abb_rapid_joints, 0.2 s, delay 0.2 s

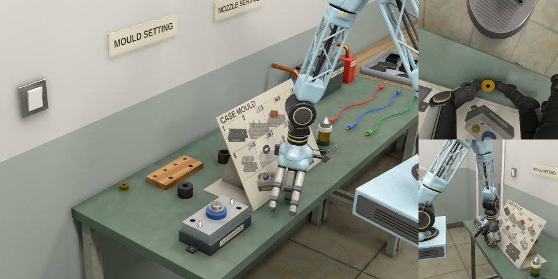R joints -4 27 18 140 -31 16 -68, 450 139 23, 1 0 -100, -46 89 0, 28, tips 0 -27 175, 30 124 157, 0 24 178, -30 125 157. Torso joints 528. Base. Camera -574 1440 1023, 66 -61 -45, -67 -74 2
MoveAbsJ [-3.6,27.3,17.9,139.8,-31.5,15.9,-67.5], vmax, fine, tool0;
g_MoveTo 27.8;
Set_thumb [0.0,-26.9,175.3];
Set_index [30.3,124.3,156.9];
Set_middle [0.0,24.3,177.7];
Set_ring [-30.3,124.6,157.0];
Set_torso [527.9];
Set_base [0.0,0.0,0.0];

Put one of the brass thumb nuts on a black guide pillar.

MoveAbsJ [-3.7,27.3,17.8,139.8,-31.5,15.9,-67.5], vmax, fine, tool0;
g_MoveTo 10.6;
Set_thumb [0.0,-22.5,174.6];
Set_index [30.3,121.3,159.9];
Set_middle [0.0,16.2,176.1];
Set_ring [-30.3,121.6,159.0];
Set_base [0.1,0.0,0.0];
